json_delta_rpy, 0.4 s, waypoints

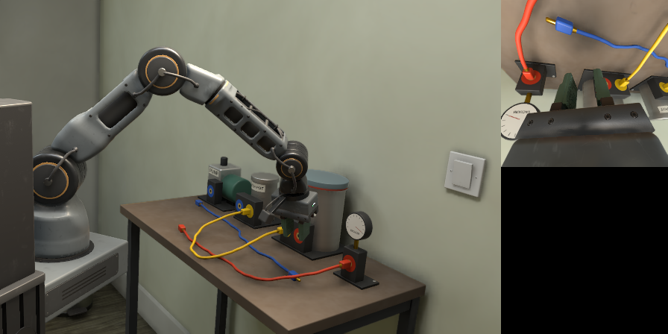R 359 -451 104, 29 -6 -95, 17 99 -1, 30. Base. Camera -789 -758 530, 91 35 -23, 37 -93 8

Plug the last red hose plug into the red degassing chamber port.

{"arm": {"position": {"x": 47.3, "y": 162.0, "z": -0.7}, "rotation": {"roll": 0.6, "pitch": 2.7, "yaw": 25.8}}, "base": {"forward": -0.1, "left": 0.0, "turn_left": 0.0}}
